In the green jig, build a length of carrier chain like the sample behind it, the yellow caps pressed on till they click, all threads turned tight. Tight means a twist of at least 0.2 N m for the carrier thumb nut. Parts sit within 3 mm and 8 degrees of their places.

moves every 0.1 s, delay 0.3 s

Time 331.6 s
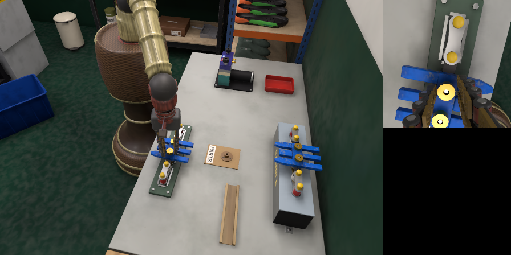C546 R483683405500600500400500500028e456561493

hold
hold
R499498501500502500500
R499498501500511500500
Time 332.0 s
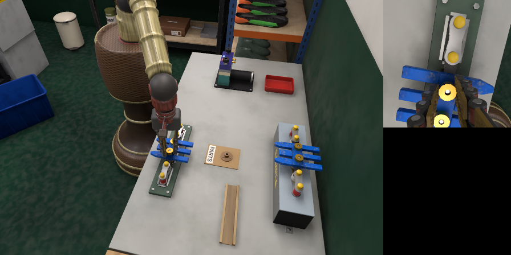C546 R484683405500600500400500500023e456561493

R499498501500523500500
R498498501500536500500
R498498501500546500500
R498498501500551500500
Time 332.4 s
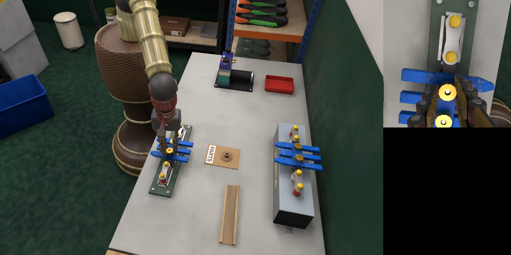C546 R484683405500600500401500511023e456561493

R498498501500552500500
R498498501500552501500
R498498501500552501500
R499498501500552500500
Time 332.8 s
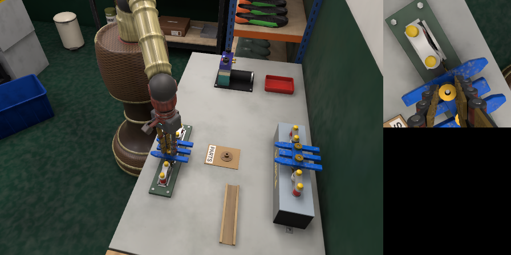C546 R483683405501600500430500571023e456561492

R498498501500552500500
R498498501500552500500
R499498501499552500500
R499498502499551500500
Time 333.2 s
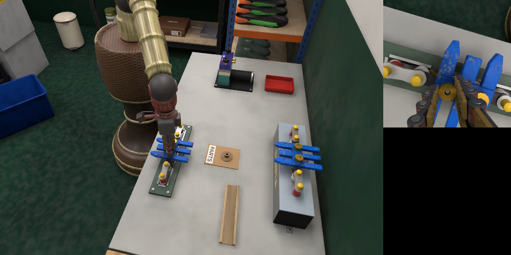C546 R483683405500600500499500600023e456561492

R498498502500551500500
R498498502500552500500
R498498502500552500500
R498498502500552500500
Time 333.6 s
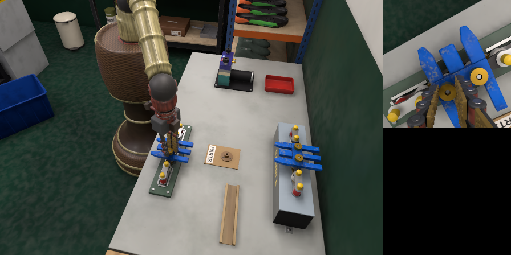C546 R483683405500600500568500573023e456561493

R498498502500552500500
R499498501500552500500
R499498501500552501500
R499498501500552501500
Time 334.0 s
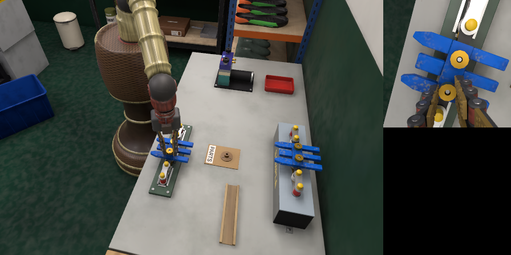C546 R483683405501600500600499505023e455561493

R498498501500552500500
R498498501500552500500
R498498501500552500500
R499498501500552500500
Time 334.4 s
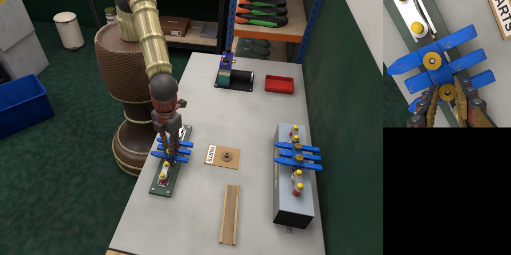C546 R483683405500600501575500434023e456561492

R498498501500552500500
R498498501500552501500
R498498501500552501500
R499498501500552501500
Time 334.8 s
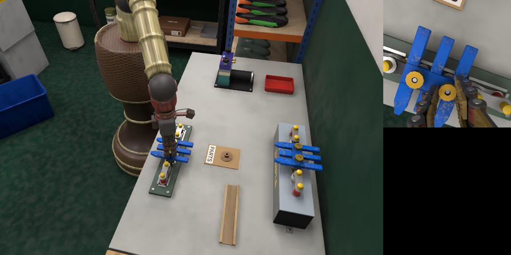C546 R483683405501600501508501400023e456561492

R499498501499550500500
R498498501499541500500
R498498501499530500500
R498498501500517501500
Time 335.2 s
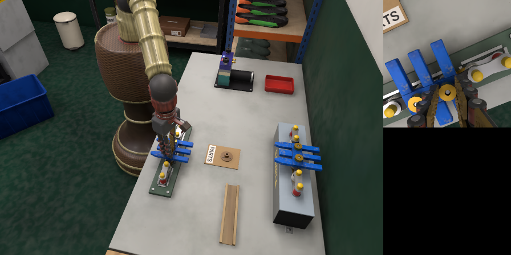C546 R484683405500600501437501423023e456562492

hold
hold
hold
R498498501499500501511
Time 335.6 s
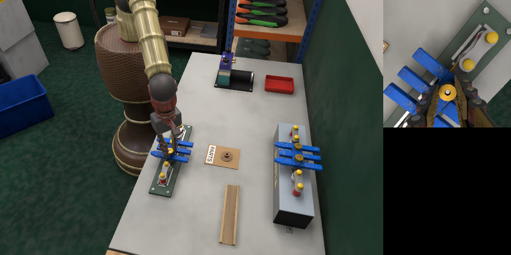C546 R484683405501600500413501452023e456561492

hold
hold
R498498501500499500500
hold
hold
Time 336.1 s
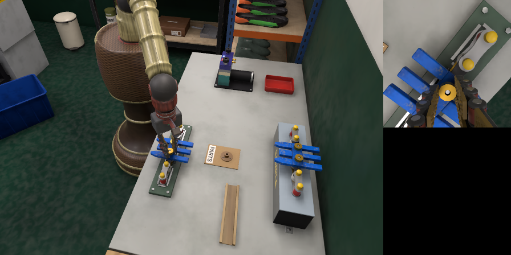C546 R484683405500600500412500452024e456561493

R500496502500496500500
R500491502500488500500
R499490501500475500500
R499492501499460500500
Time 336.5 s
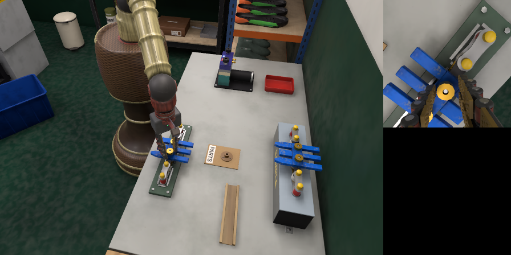C546 R483683405500600500413500451034e456561492

R499496502500451500500
R499497502500449500500
R499497501500448500500
R499497501499448500500
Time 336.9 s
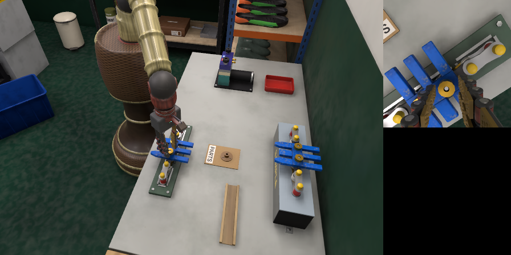C546 R483680405500600500435500424034e456560493

R499497501499448500500
R499498502500448500500
R499498501500448500500
R499498501500448500500
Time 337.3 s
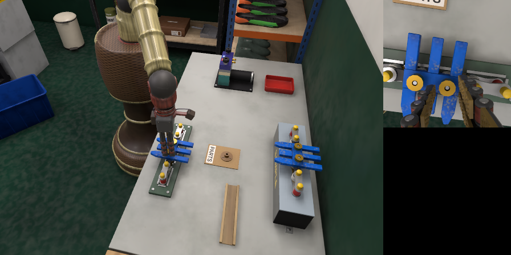C546 R483680405500600500506500400034e455560493

R499498501500448500500
R499498501499448500500
R499498501499448500500
R499498501500448501500
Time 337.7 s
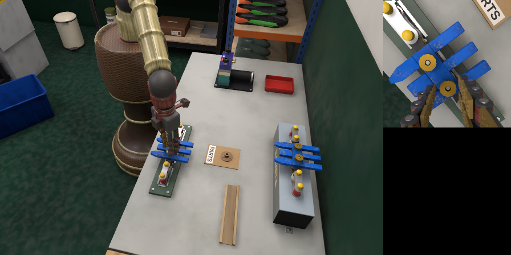C546 R483680405500600500574500433034e455560493

R499498501500448501500
R499498501500448500500
R499498501500448500500
R499498501499448500500
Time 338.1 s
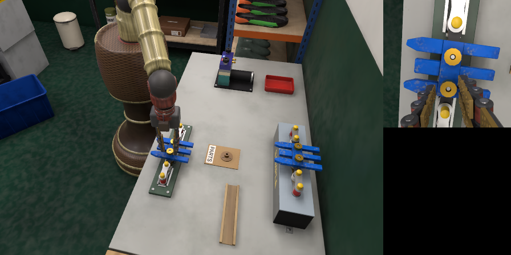C546 R483680405500600500600500504034e456560493

R500498501499448500500
R500498501500449500500
R499498501500448500500
R499498501500448500500
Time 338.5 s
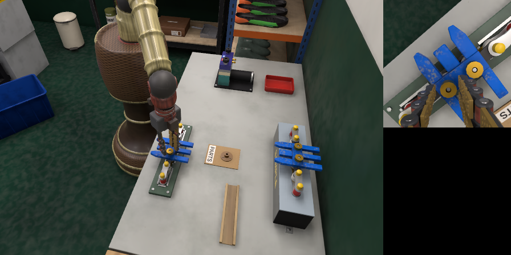C546 R483680405500600500569500572034e456560493

R499498502500448500500
R500499502499448500500
R500500502499448500500
R499499501500448500500
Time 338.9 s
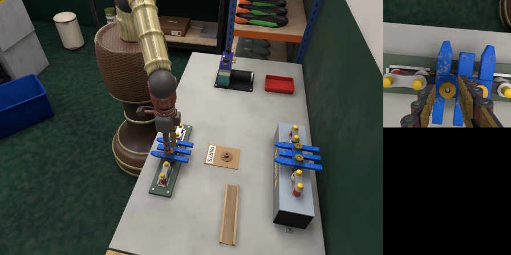C546 R483680404500600500499500600034e455560493

R499501501500455500500
R499505501500468500500
R499506502500482500500
R500502501499493500500
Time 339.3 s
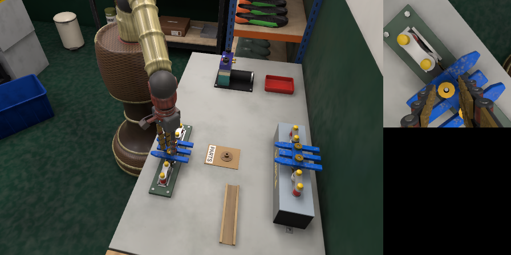C546 R483680405500600500430500571034e456560493

hold
hold
R499498501500500500466
hold
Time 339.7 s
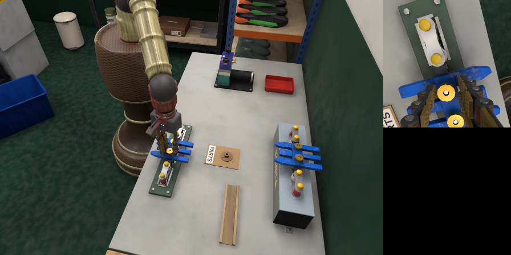C546 R483683405500600500411500546034e456562492

hold
hold
R499498502
hold
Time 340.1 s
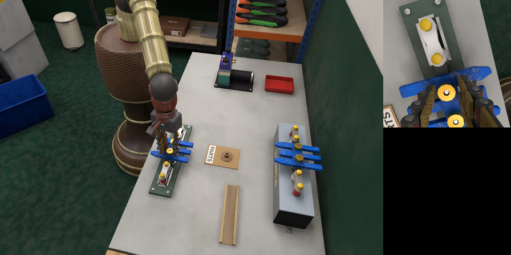C546 R483683405500600500411500545033e456562492

hold
hold
R499498502500506500500
R499498502500517500500
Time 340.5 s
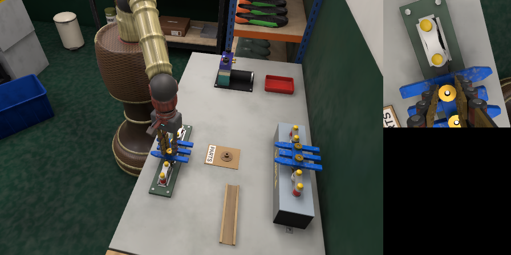C546 R483683404500600500411500545023e456561493

R499498502500531500500
R499498502500544500500
R499498502500552499500
R499498502500555499500
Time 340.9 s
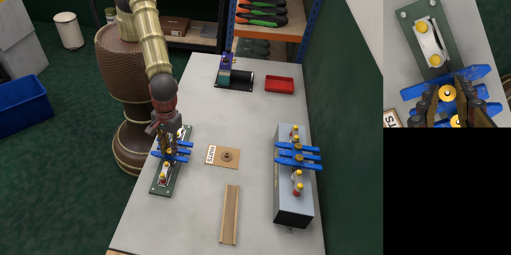C546 R483683404500600500417500555023e456561493

R499498501500555499500
R499498501500555500500
R499498501500555500500
R499498501499555500500
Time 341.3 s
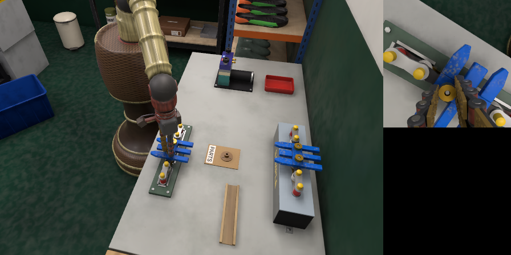C546 R483683405500600500474500596023e456561493

R498498501499555500500
R498498501500555499500
R498498501500555500500
R498498501500556500500
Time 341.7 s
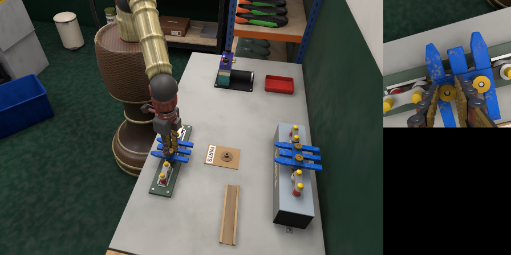C546 R483683405500600500552500585023e456562492

R498498501500556500500
R498498501500555500500
R498498501500555500500
R498498501500555500500
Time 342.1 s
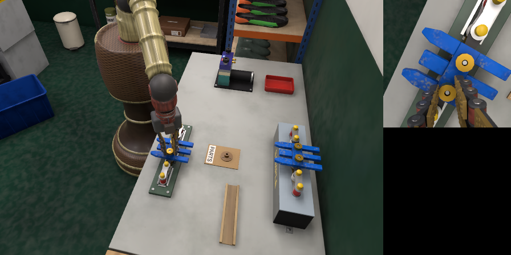C546 R483683405500600500598500520023e456561492

R498498501500555501500
R498498501500555501500
R497498501500555501500
R497498501500555500500
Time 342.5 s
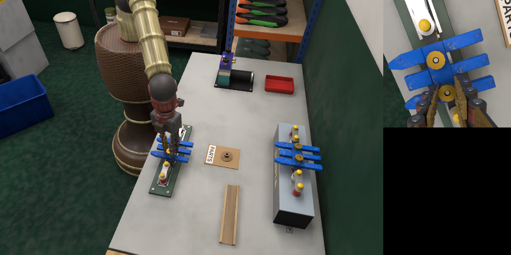C546 R484683405501600500582499443023e456561493

R497498501500555500500
R498498501500556501500
R498499501500556501500
R499499501500555500500
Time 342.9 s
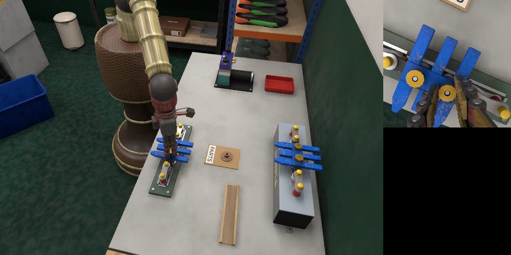C546 R484683405501600500515500401023e456561493

R498499502500549500500
R498499502500538501500
R498499502500524501500
hold
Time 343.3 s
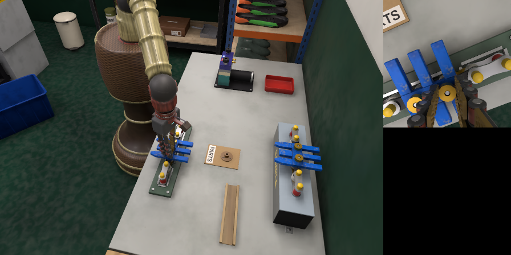C546 R484683405501600500437501422023e456562492

hold
hold
R498498502500500500511
hold
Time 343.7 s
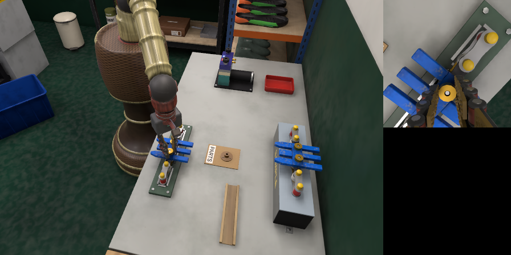C546 R484683405500600500413501451023e456562492

hold
hold
hold
hold
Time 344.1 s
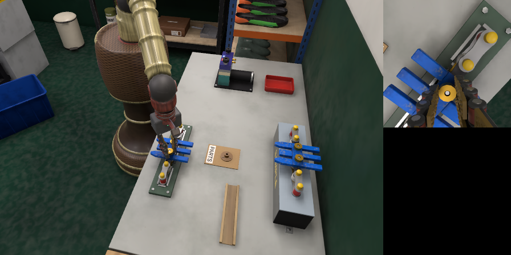C546 R483683405501600500412501452023e456561492

R500496501499495501500
R500492501499488501500
R500490502500476500500
R499492502500461500500
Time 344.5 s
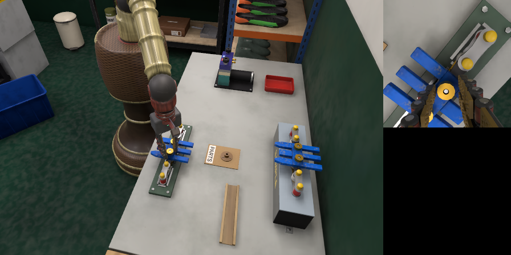C546 R483683405500600500413501451034e456562492

R498496501500451500500
R499497501500448500500
R499497501500448500500
R499497502500448500500
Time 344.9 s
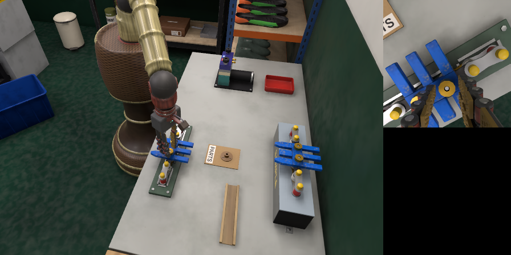C546 R483680405500600500442500418034e456560493

R499498502500448500500
R499498501500448500500
R499498501500448500500
R499498501500448500500
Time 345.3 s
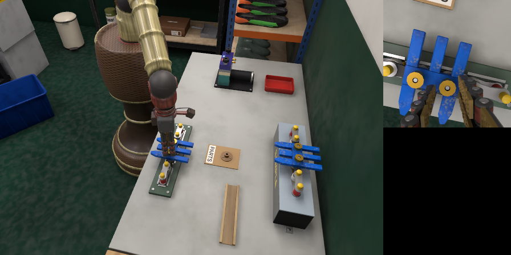C546 R483680405500600500516500401034e456560493

R499498501500448500500
R499498501499448500500
R499498501499448500500
R499498501500448500500
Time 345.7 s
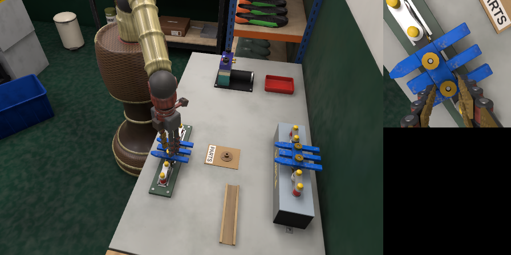C546 R483680405500600500580500440034e456560493

R499497501500448500500
R499498501500448500500
R499498501500448500500
R499498501499448500500
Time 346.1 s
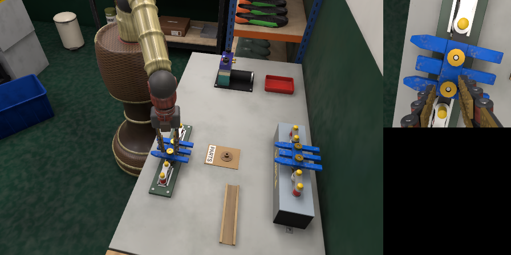C546 R483680405500600500599500513034e455560493

R499498501499448500500
R499498501500448501500
R500498501500448501500
R500498501500448500500
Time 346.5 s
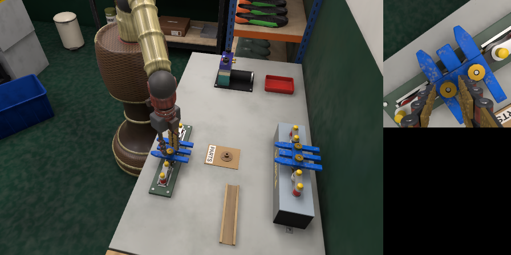C546 R483680405501600500562500579034e455560493

R500498502499448500500
R499499501499448500500
R499499502500448500500
R499500501500449500500
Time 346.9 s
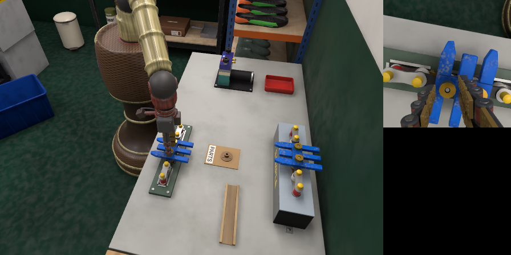C546 R483680404500600500490500599034e456560493

R500502501500456500500
R500505501500468500500
R500505502500481500500
R499502502
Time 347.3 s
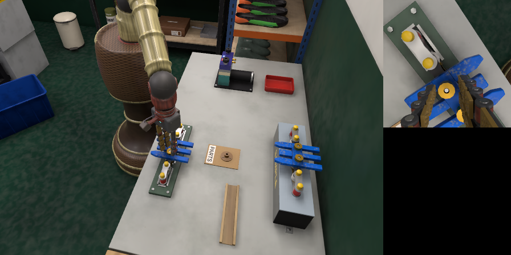C546 R483681405500600500424500565034e456560493

hold
hold
R499497501500500500466
hold
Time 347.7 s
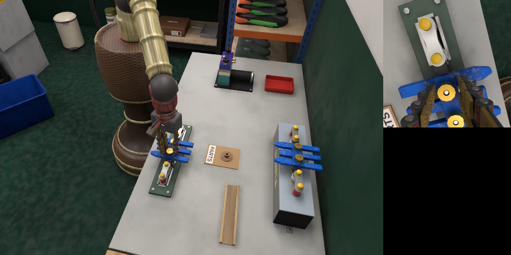C546 R483683405500600500411500546034e456562492

hold
hold
hold
hold
hold
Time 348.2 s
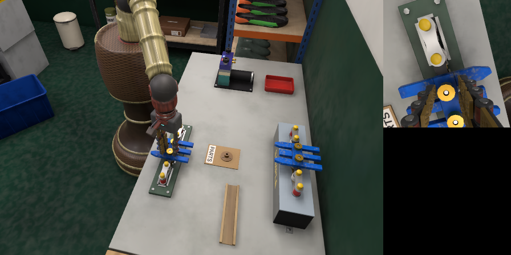C546 R483683405500600501411499546032e456562492

hold
hold
hold
R498498501500506500500
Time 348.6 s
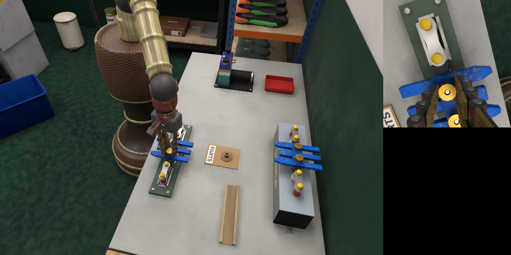C546 R484683405500600500411500546023e456562492

R498498501500516500500
R498498501500530500500
R498498501500544500500
R498498501500553500500
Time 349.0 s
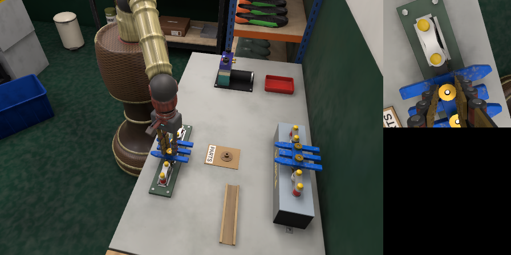C546 R484683405500600500414500551023e456562492

R498498501500556500500
R498498501500555500500
R498499501500555500500
R499499501500555501500
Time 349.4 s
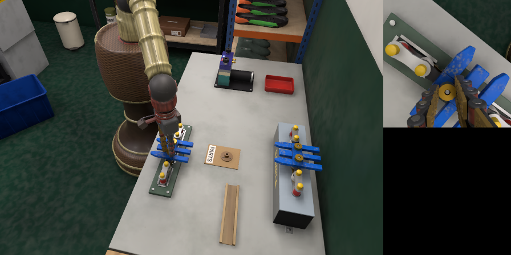C546 R483683405501600500464500593023e456562492

R499499501500555501500
R498498501499555500500
R498498501499555500500
R498498502500556500500
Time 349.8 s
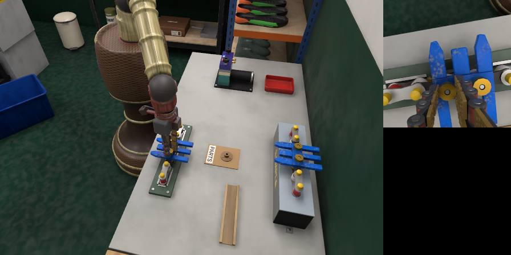C546 R483683405500600501543499590023e456562492

R498498502500556500500
R498498502500555500500
R498498502500555500500
R498498502500555501500
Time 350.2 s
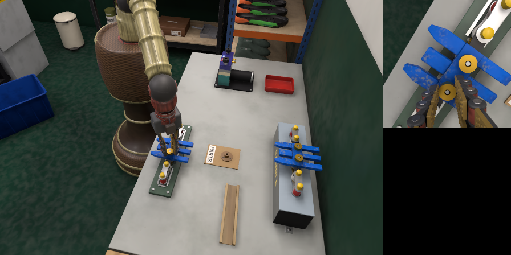C546 R483683405501600500595499530023e456562492

R498498502500555501500
R498498502500555500500
R498498502500555500500
R499498501500555500500
